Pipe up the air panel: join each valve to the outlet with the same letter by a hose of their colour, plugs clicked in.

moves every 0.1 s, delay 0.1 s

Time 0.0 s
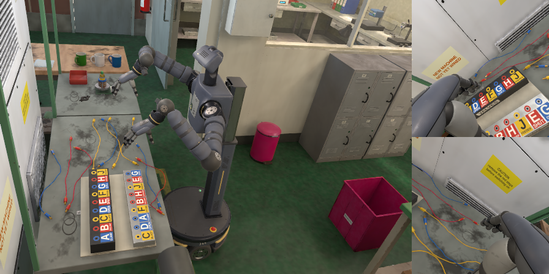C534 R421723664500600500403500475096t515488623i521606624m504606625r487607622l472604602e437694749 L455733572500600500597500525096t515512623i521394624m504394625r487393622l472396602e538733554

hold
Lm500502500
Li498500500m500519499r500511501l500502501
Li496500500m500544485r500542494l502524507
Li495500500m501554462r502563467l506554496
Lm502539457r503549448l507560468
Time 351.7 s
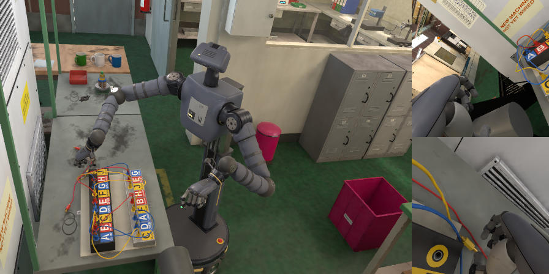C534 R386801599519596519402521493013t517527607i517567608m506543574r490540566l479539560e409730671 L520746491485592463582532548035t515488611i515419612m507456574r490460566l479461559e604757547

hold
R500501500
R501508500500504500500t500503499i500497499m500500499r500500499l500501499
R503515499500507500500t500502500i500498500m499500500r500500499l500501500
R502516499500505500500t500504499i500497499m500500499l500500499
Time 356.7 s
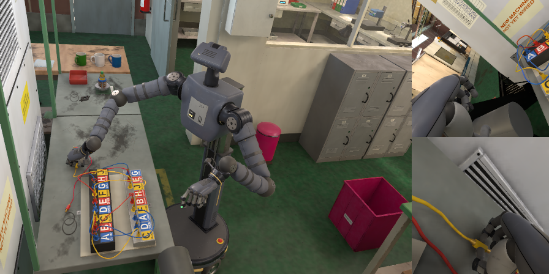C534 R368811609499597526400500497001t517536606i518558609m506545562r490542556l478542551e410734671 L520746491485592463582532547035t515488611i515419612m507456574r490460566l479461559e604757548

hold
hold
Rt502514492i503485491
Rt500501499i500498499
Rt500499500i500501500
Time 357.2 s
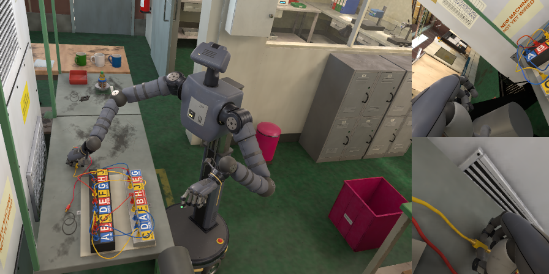C534 R368811609499597526400500497001t517535606i518558609m506545562r490542556l478542551e410734671 L520746491485592463582532547035t515488611i515419612m507456574r490460566l479461559e604757548

Rt500497500i500503500
Rt500496500i500504500
Rt500494501i499508500m500499502r500499502l500499501
Rt500488501i499513499m500499507r500499504l500499503
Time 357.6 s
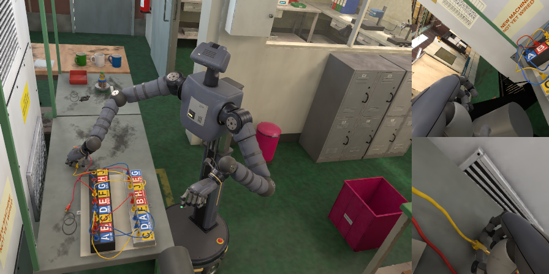C534 R368811609499597526400500497007t516531606i518562609m506545562r490542556l478542551e410734671 L520746491485592463582532547035t515488611i515419612m507456574r490460566l479461559e604757548

Ri499510499m500498507l501498506
Rm500499507r500499506
Rt500499499m500500505r500499505l500500502
Rt500500499r500499505l500500502
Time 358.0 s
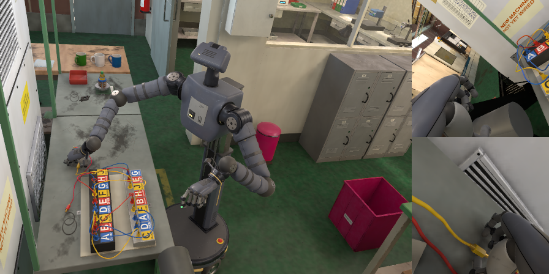C534 R368811609499596526400500497022t516520607i517573608m506543571r490541562l479539556e410734671 L520746491485592463582532547035t515488611i515419612m507456574r490460566l479461559e604757548

R501501500m500501502r500500502l500499502
Rm500500501r500500501l501499503
R501498500r500500501
R500497500
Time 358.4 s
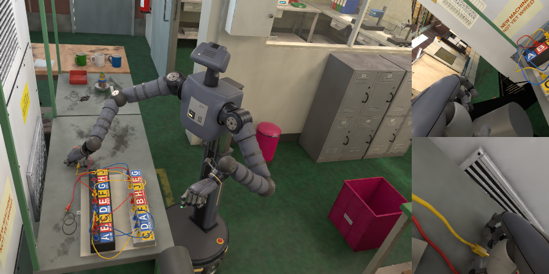C534 R369811609499596526400500497022t516521606i517573608m506544574r490540566l479539559e410734671 L520746491485592463582532547035t515488611i515419612m507456574r490460566l479461559e604757548

hold
hold
hold
R500499500e503508503
Re508518505
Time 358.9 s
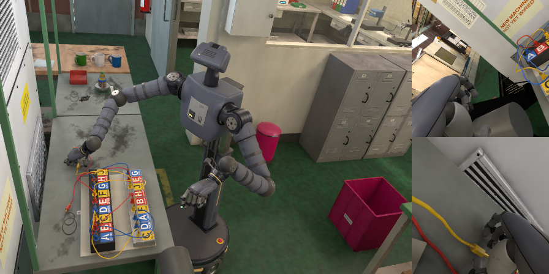C534 R368810609499597526400500497022t516521606i517573608m506543574r490540566l479539560e410734671 L520746491485592463582532547035t515488611i515419612m507456574r490460566l479461559e604757548

Re511523505
Re512523504
Re512523502
Re513522501
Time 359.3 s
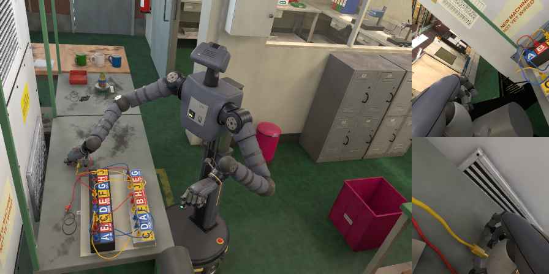C534 R368810609500597526400500497022t516521606i517573608m506543574r490540566l479539560e416745673 L520746491485592463582532547035t515488611i515419612m507456574r490460566l479461559e604757548

Re515523500
Re516523498
Re517522496
Re518521494
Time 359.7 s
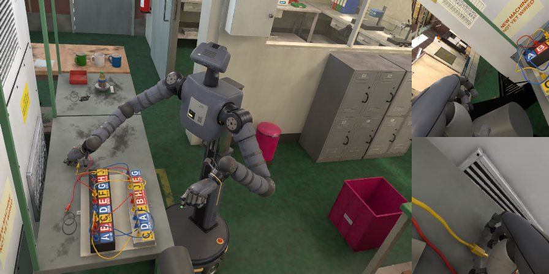C534 R368810609500597526400500497022t516521606i517573608m506543574r490540566l479539560e421752673 L520746491485592463582532548035t515488611i515419612m507456574r490460566l479461559e604757547

Re519521493
Re519520491
Re520519489
Re521518487
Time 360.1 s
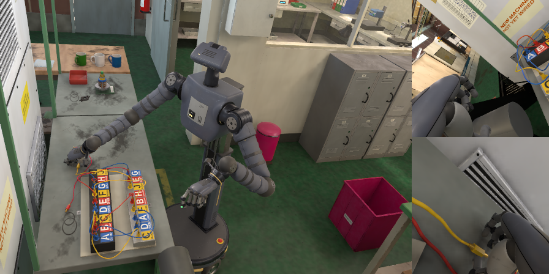C534 R368810609500597526400500497022t516521606i517573608m506543574r490540566l479539560e429761670 L520746491485592463582532548035t515488611i515419612m507456574r490460566l479461559e604757548

Re521517486
Re522515484
Re520512484
hold
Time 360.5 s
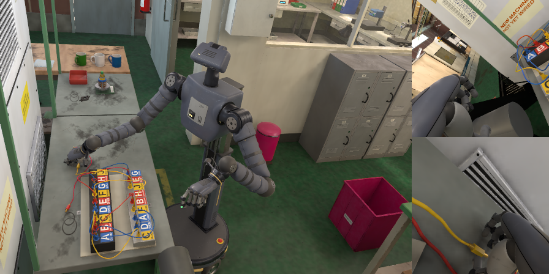C534 R369810609500597526400500497022t516521606i517573608m506543574r490540566l479539560e438769664 L520746491485592463582532547035t515488611i515419612m507456574r490460566l479461559e604757547

hold
hold
R500487500501500499500 L480500497496496498500
R500474499504501498500 L460501493493491496500
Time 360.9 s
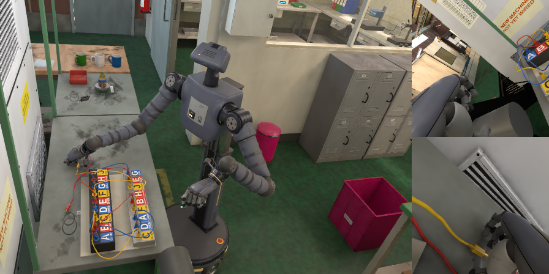C534 R369808609500596527400501497022t516521606i517573608m506543574r490540566l479539560e440770662 L517746491487591461581532549035t515488611i515419612m507456574r490460566l479461559e602756545

R498478498510501497500 L450500491491488495500e446503478
R498489497514501496500 L446500491490488494500e436506484
R499496497516501496500 L449499492490489494500
R500498498517501496500 L458498494491491495500
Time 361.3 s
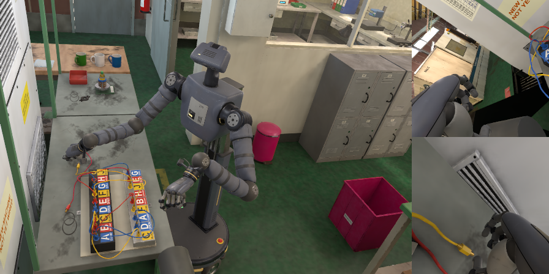C534 R368801609504591541400505499022t516521606i517573608m506543574r490540566l479539560e437766657 L498746486501587450576532557035t515488611i515419612m507456574r490460566l479461559e583757538

R500499498517501496500 L476499498495495497500
R500499497516500496500
R501499498513500497500 L501500500
R501499499510500498500
